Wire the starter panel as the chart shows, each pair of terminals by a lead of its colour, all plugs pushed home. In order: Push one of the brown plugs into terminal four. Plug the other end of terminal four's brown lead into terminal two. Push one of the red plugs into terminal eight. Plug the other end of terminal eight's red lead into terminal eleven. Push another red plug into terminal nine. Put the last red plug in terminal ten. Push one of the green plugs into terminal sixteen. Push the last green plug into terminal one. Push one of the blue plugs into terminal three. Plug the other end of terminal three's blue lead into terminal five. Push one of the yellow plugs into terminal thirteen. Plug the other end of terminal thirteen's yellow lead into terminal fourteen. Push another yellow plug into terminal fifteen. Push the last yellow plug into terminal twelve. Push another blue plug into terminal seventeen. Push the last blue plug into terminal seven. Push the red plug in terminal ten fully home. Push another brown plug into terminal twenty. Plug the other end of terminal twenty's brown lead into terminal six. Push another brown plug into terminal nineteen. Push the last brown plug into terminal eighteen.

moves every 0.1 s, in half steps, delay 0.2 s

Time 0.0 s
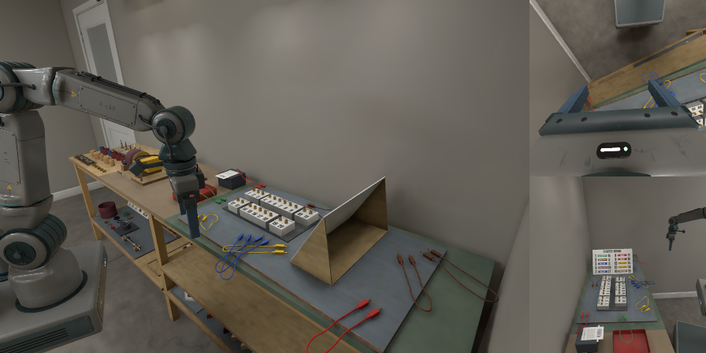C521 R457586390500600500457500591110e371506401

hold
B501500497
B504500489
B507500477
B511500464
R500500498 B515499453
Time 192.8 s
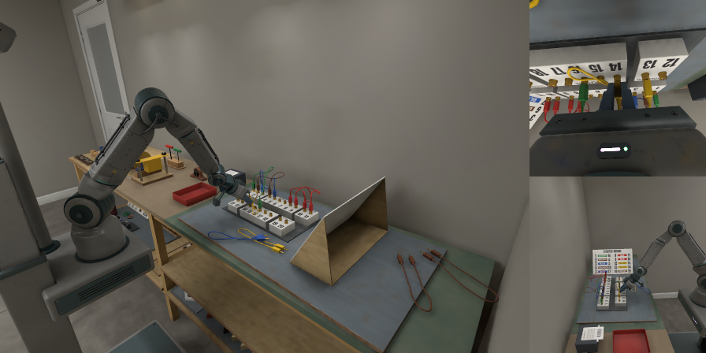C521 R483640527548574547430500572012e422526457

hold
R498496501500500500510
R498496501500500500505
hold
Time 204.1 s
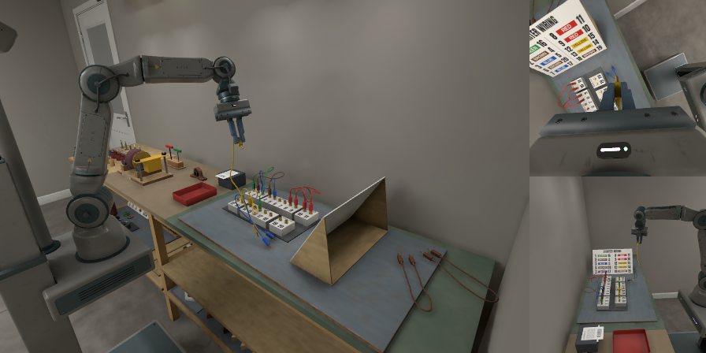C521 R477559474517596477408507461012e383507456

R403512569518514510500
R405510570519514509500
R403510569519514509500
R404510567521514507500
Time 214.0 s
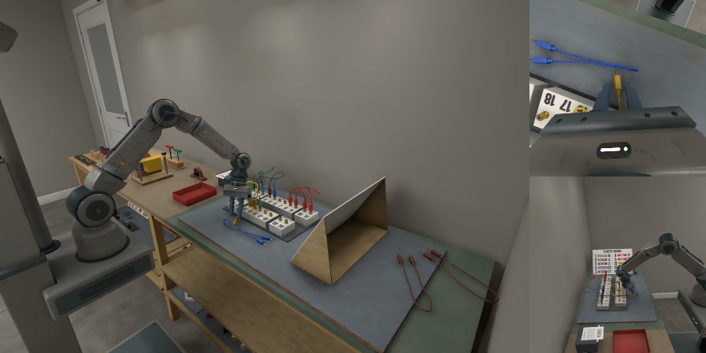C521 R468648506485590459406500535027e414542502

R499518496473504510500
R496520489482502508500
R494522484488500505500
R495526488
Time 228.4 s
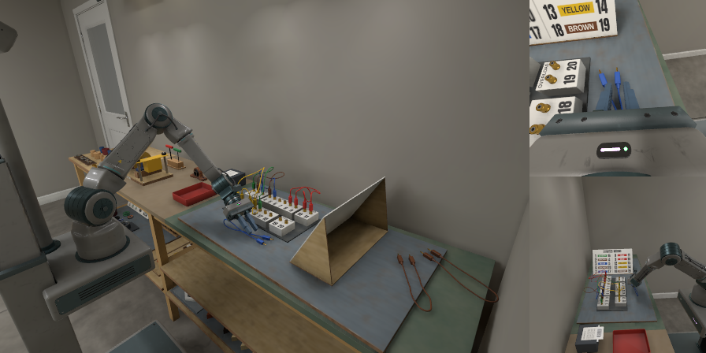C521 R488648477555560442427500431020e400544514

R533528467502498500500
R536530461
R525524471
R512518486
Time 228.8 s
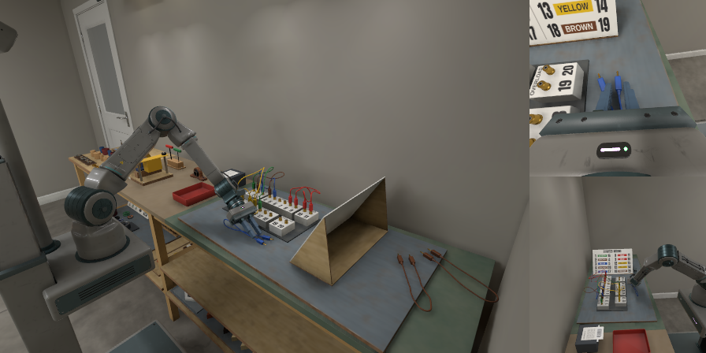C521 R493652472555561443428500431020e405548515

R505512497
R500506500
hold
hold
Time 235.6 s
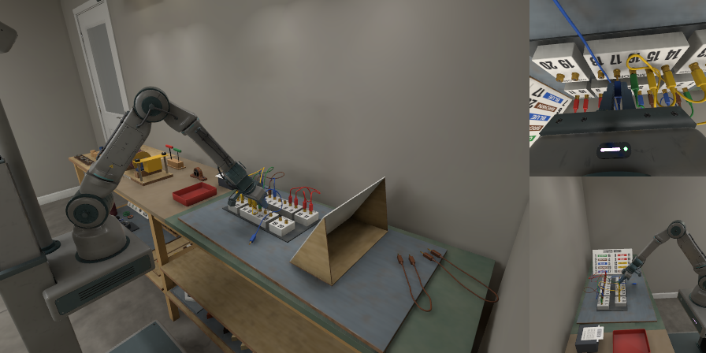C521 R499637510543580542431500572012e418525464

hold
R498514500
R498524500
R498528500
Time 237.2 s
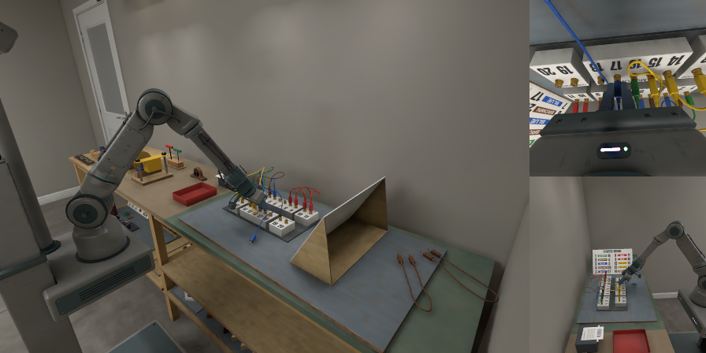C521 R499640510543580542431500572012e420526463

R498496500500498500505
hold
hold
hold
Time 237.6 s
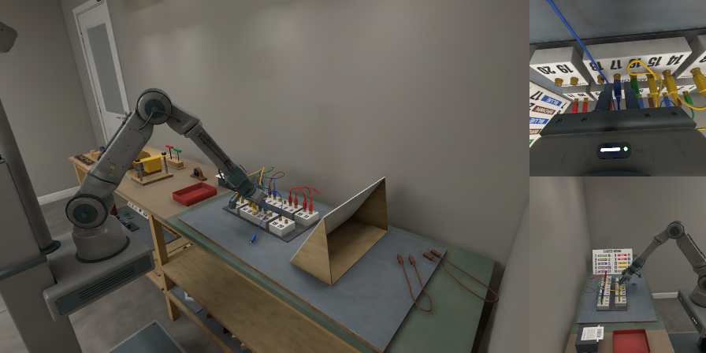C521 R499639510543580542430500571022e420526463

hold
hold
hold
hold
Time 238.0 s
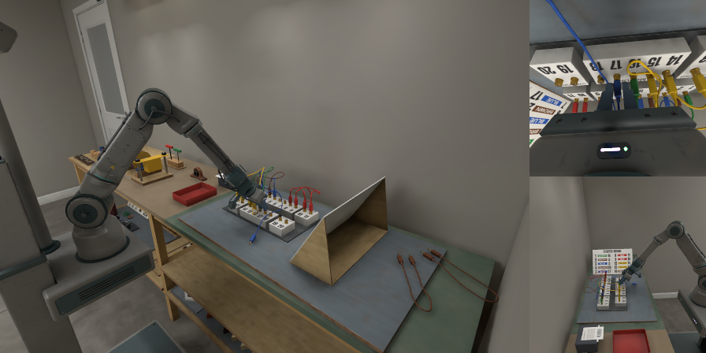C521 R499639510543580542430500571017e420526463

hold
R491476487497500503500
R479456474494498509500
R477462468488494518500
R485486468481492526500
R493502468478490530500
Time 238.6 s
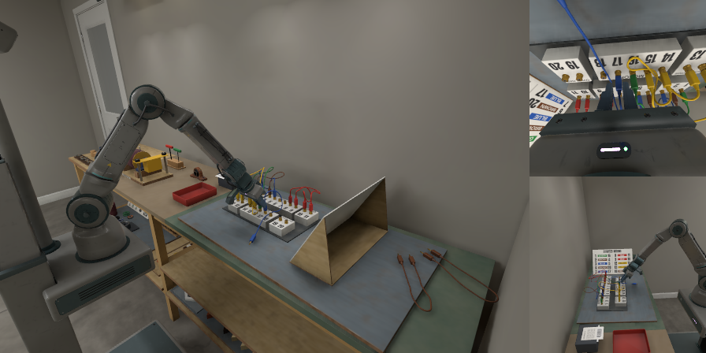C521 R496633505537584540428499570017e413522467

R493506470478490530500
R493506470477492529500
R494508472477494529503
R494508472477494529500
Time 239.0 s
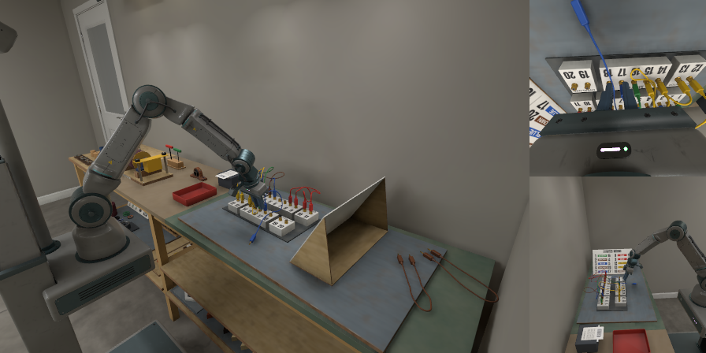C521 R494634499515595527424494565017e414526476

R494506472477494529500
R492504473477494529500
R490504475477496529504
R489504477475498527500
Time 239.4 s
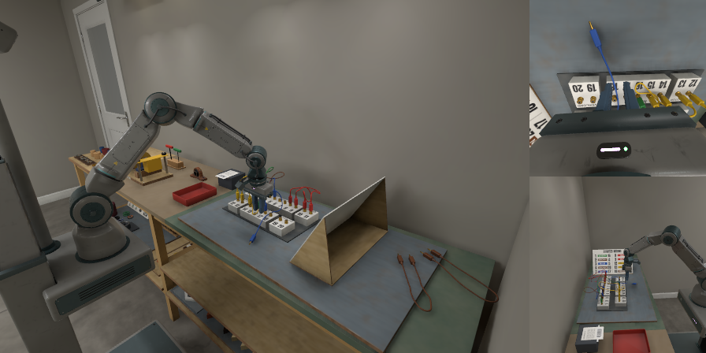C521 R493635493493599510424489563020e420533482

R488508481474498525500
R488514483473492520500
R493518480471486518503
R495520478470482513500e513544538
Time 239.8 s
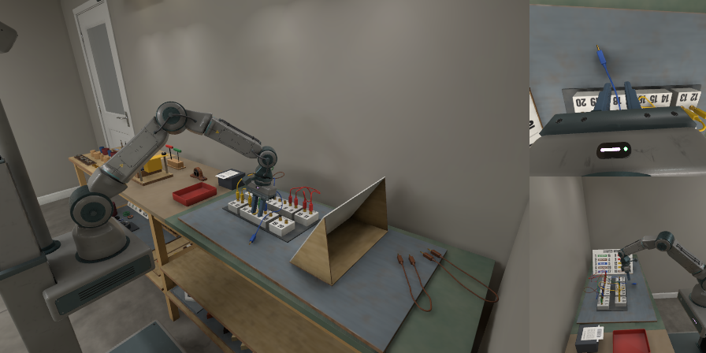C521 R490637488476597490424487564024e425542488

R497522479471478509500e507540541
R497522479471476508500
R499520479473476508500
R501518480476478507500
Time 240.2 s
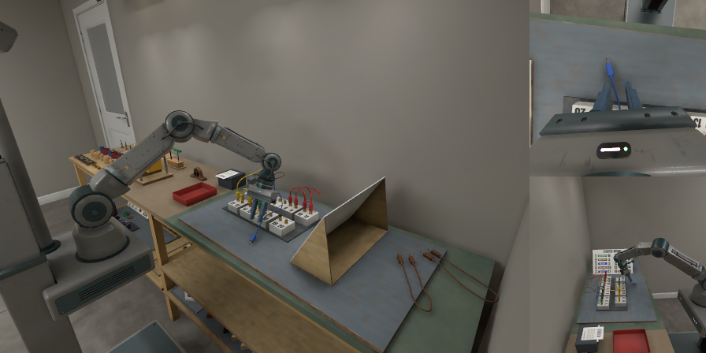C521 R490641484472590466416494553027e427550495

R502516484479480503500
R501512488483484502500
R500510492487488501500
R501506494492492500500
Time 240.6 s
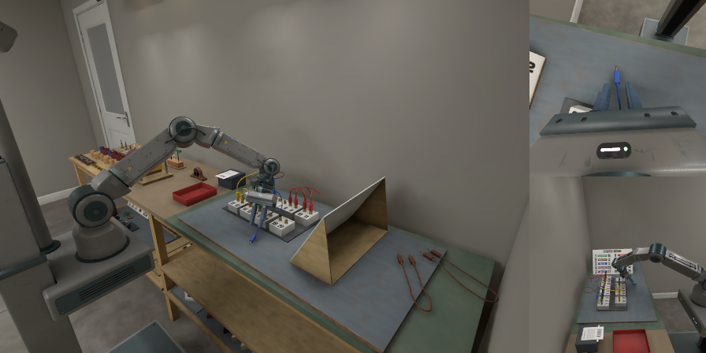C521 R490645480475582448409498541027e427556501

R501504496494496501500
hold
R500502498498498500500
hold
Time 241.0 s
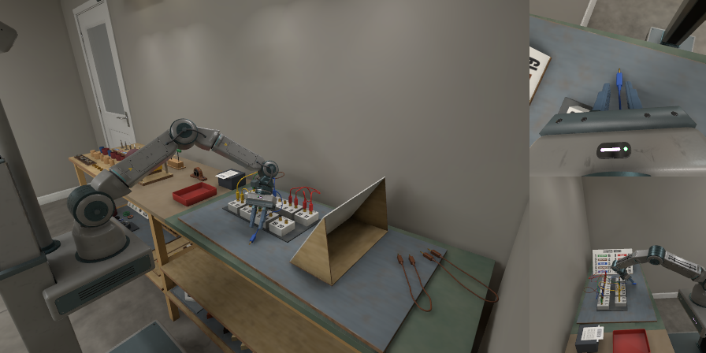C521 R490646479477579444407500538027e426557503

hold
hold
R491518486504508499500
R482538473507514498500
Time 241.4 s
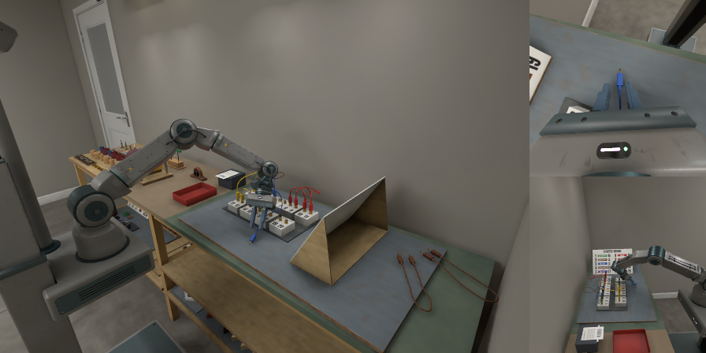C521 R490646479477579443407500537027e426557503

R482542471505512497500
R489532479
R492522490
R497514495
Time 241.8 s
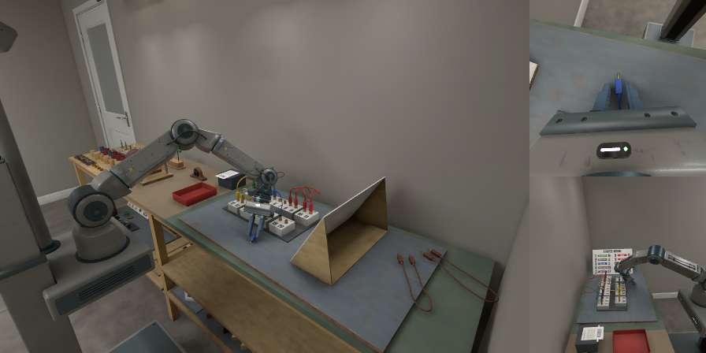C521 R487654474475581447410500544027e428558501

R500506500
hold
hold
R500502500502500500473
hold
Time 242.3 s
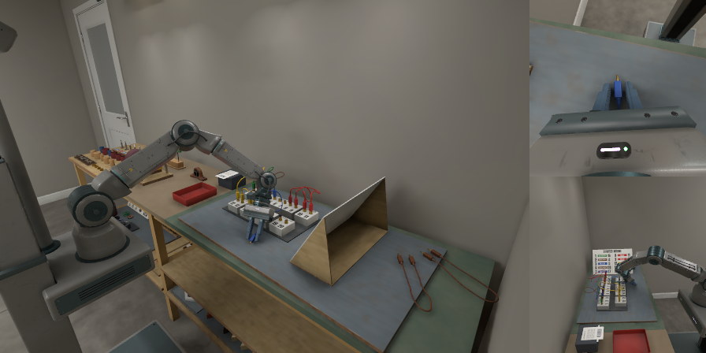C521 R486655473475581447410500544027e428558501

hold
hold
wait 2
R503470505502500499500
R507436514507502498500
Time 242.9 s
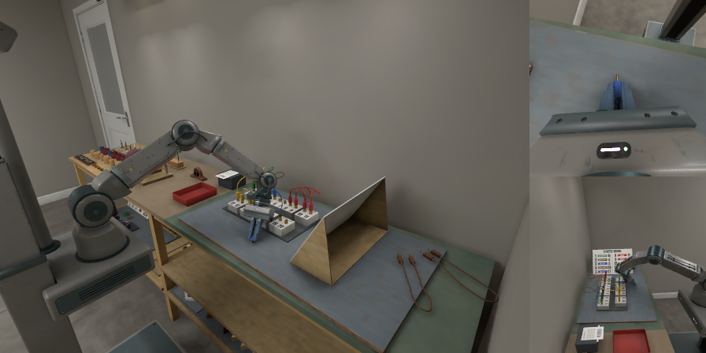C521 R487655473475581448410500544012e428558501

R519418531516502492500
R532424549528502488500e483452475
R541428561534504488500
R542430566534504486500
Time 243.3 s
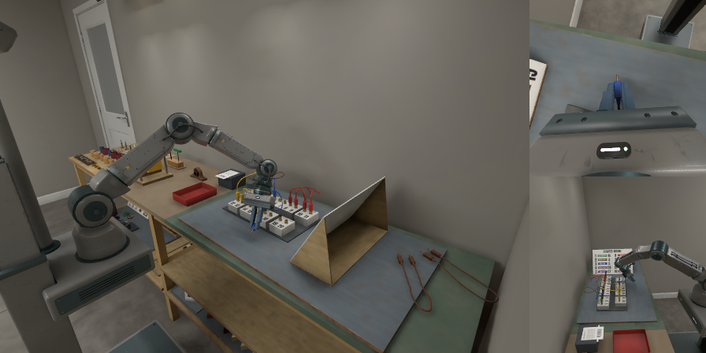C521 R490640480479588458410500545012e425548497

R543428568535502484500
R541428568537502484500
R541432568537502484500
R544438566537504484500
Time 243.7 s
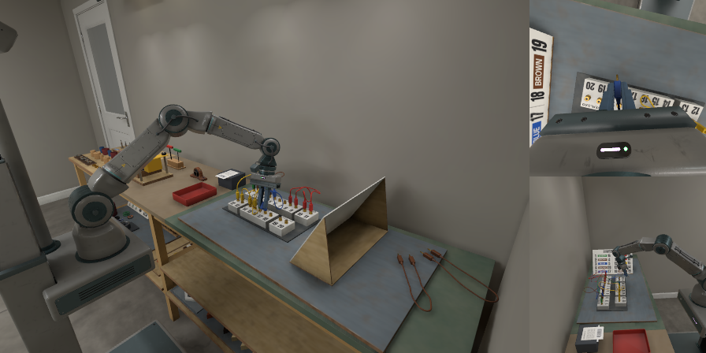C521 R499625494488598483411497546012e423541490

R541450568537502482500
R540466565535502482500
R538482563534500479500
R538496563534500479500
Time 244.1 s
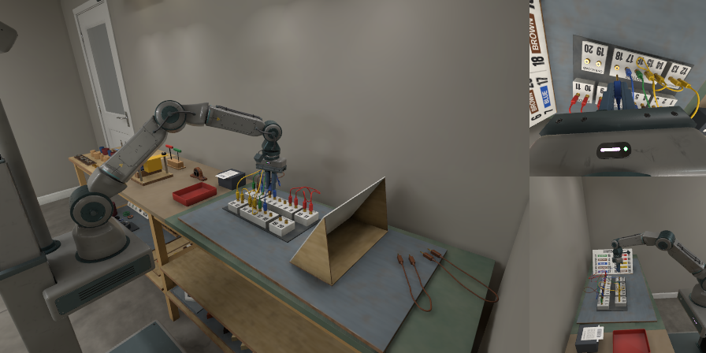C521 R508614508500600509412496547012e423538485

R536508562534500479500
R535518560534500479500
R534526557534500477500
R532534555532502479500e513508489
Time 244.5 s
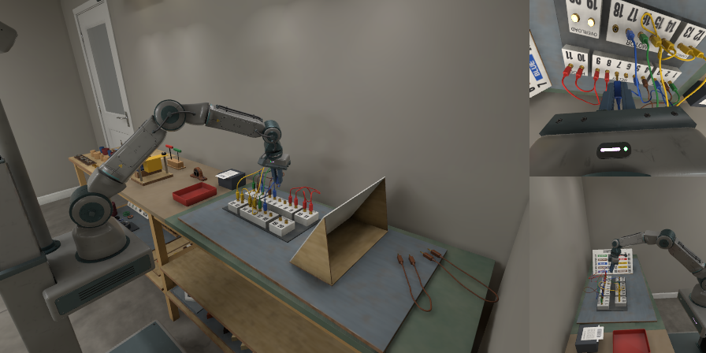C521 R516615521514593533411498546012e425537482

R528552548527502482500e520518493
R520568538522500487500e527526490
R511566521513500491500
R503552505505500497500
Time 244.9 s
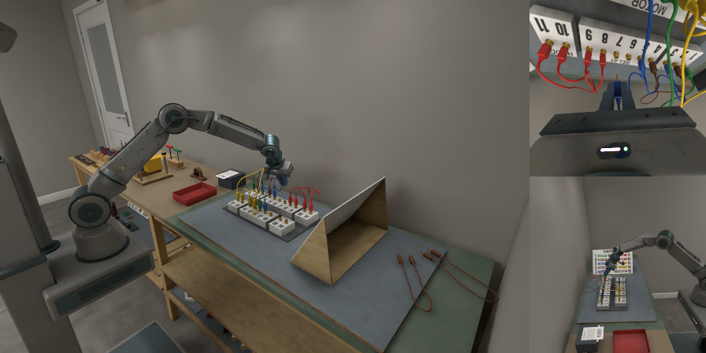C521 R522625532526582551411500546012e429540479

R498534500
R498524500
R500516500
R500510500
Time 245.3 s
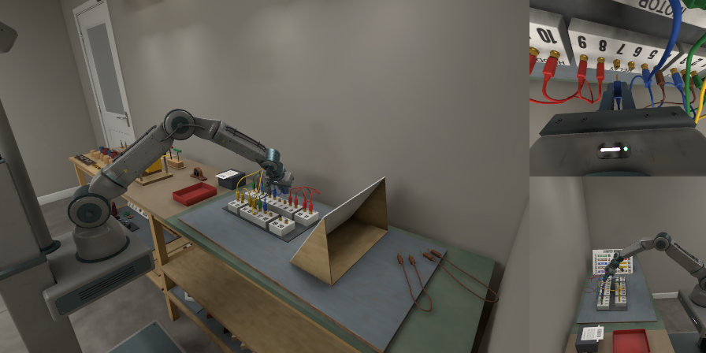C521 R522633532527581552411500546012e432544479

R500506500
hold
hold
hold
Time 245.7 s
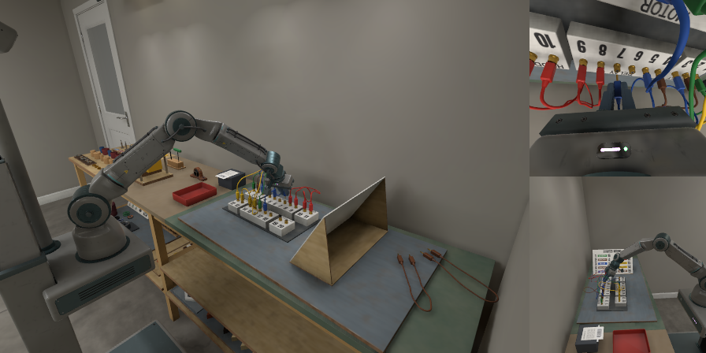C521 R522634532527581552411500546012e432544479

hold
R498506500
R498510501
R498512501
R500510500
R500512500
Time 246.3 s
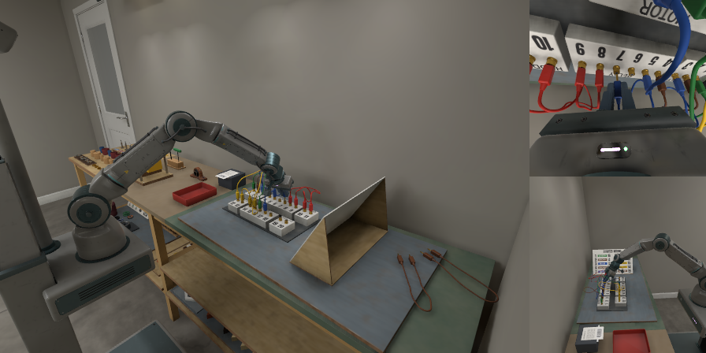C521 R522636533527581552411500546012e433545479

R500512500
hold
hold
R498516500
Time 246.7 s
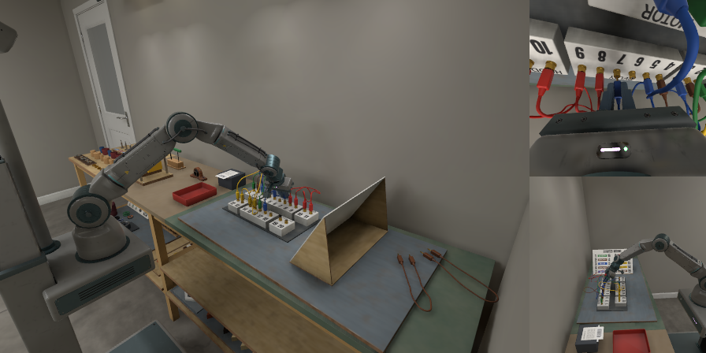C521 R522638532528581552411500547012e433546478

R498524500
R498530501
R498532501
R498534501
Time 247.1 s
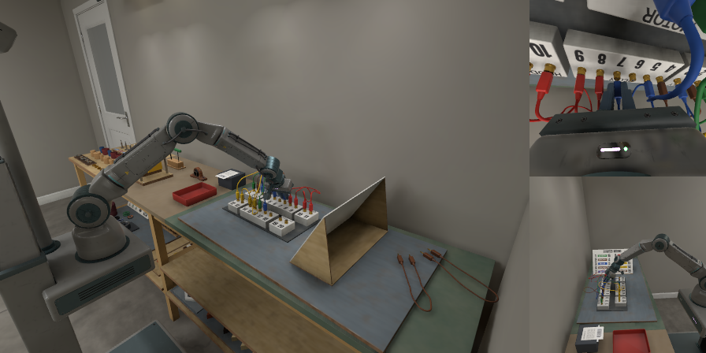C521 R522639532528580553412500547012e434546478

R498534501
hold
R498524501
R498512501
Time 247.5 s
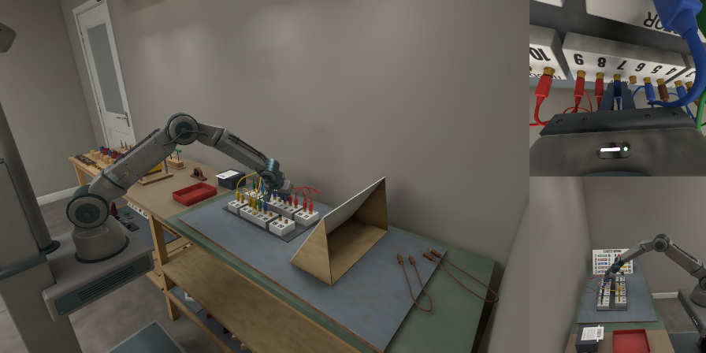C521 R522640532529579554412500547012e435547477

R498500501
R498498501
R500498500
hold
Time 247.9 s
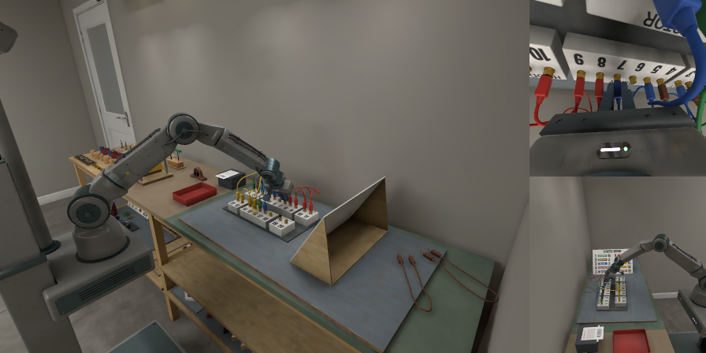C521 R522640532528580553412500547012e434546477

hold
R500498502498500501510
R500498502498500500505
hold
hold
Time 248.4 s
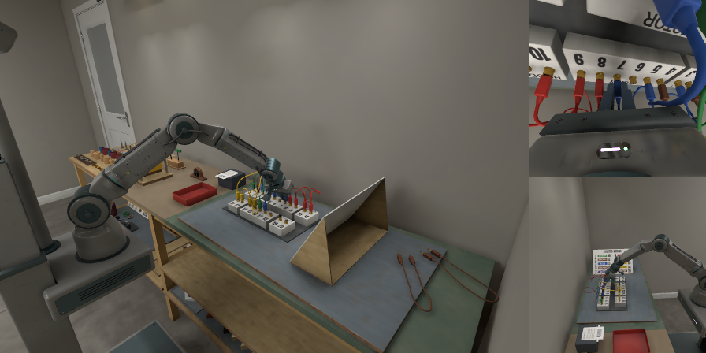C521 R522640532527580553411500546021e434546478

R499500498500500502500
hold
hold
hold
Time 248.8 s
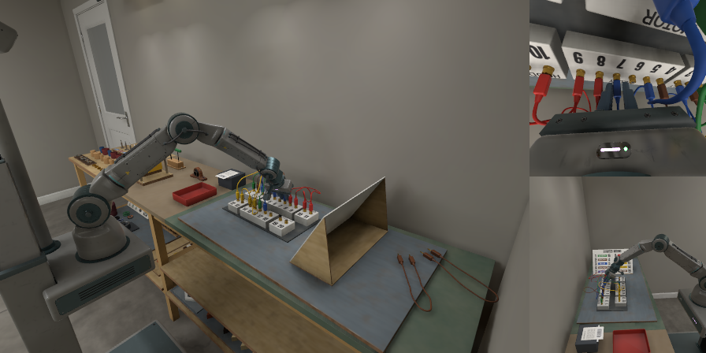C521 R522640533527581552411500546017e434546478

R493464486
R488428474500500502500
R489398477500502508500
R494394490501502515500
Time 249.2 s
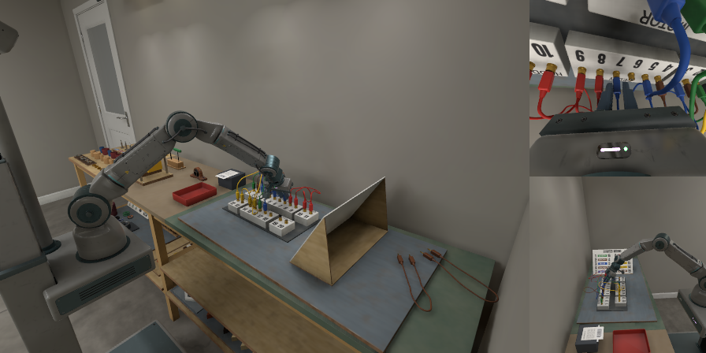C521 R521633530527581552411500546017e431542476

R500390500502502519500
R502388499502502519500e493492504
R513392491502504519500e506506501
R523408481502504517500
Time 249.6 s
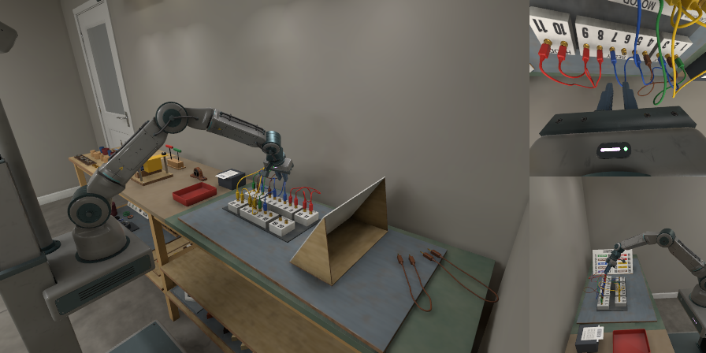C521 R520609528518583553413489548017e427537476

R543470459498504508500
R559536444497504497503
R561580445495502488500
R554590453495500485500
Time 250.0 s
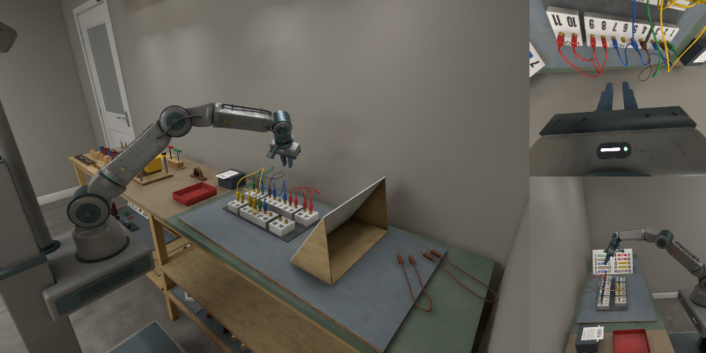C521 R528602521515585551415484551017e433543474

R547592466497498485500
R542588477499496485500
R533572489501496486500
R521550499501496488500
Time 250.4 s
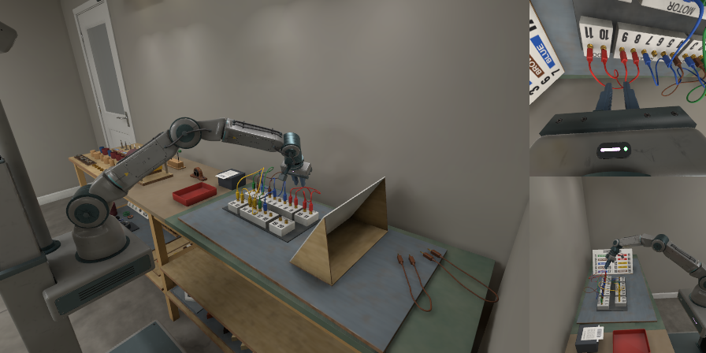C521 R539621513523584550413494550020e440552471

R509532504500496492500
R505520503501496496500
R503512503500498498500
R503508503500500498500
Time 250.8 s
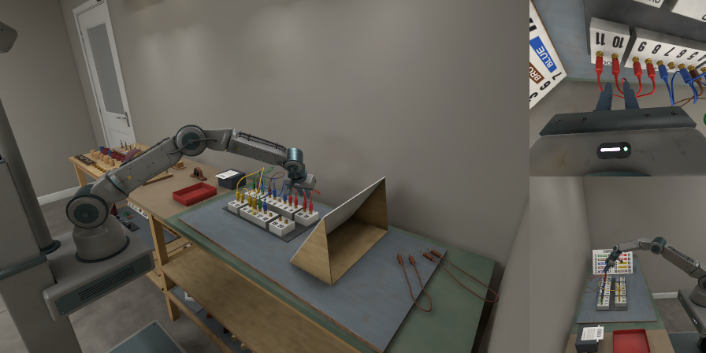C521 R542629513526582551412499547020e443555470

R501506502500500498500
hold
hold
hold
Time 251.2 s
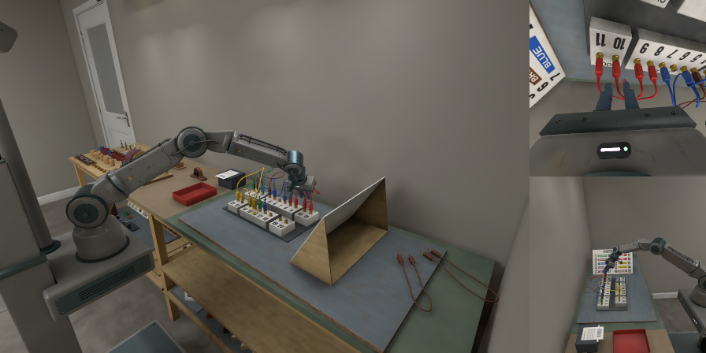C521 R542630514527582551412500547020e443556470

R500504500
R500510500
R500512500
R502510500
hold
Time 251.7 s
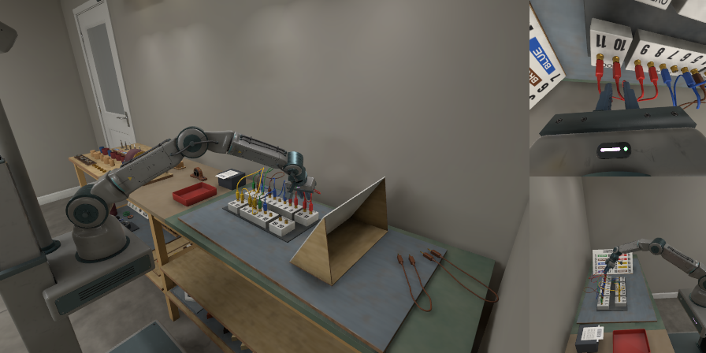C521 R542632514527582551412500547020e443557470

R500502498
hold
R500500500500500500489
hold
